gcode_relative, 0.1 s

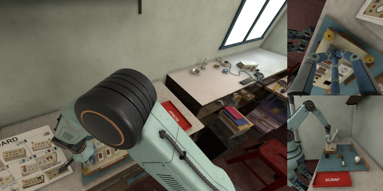R 324 366 91, 0 0 -100, 100 10 0, 3, tips 0 -10 146, 8 5 146, -8 5 146. Base. Camera 48 179 732, 67 -26 -70, -36 -93 0

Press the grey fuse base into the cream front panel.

G91 G1 X-0.2 Y-0.1 Z-0.9 A0.0 B0.0 C0.0 S0.0
M100 (thumb) 0.0 4.6 -2.0
M100 (index) -5.4 -3.1 -3.3
M100 (middle) 6.4 -3.0 -3.4
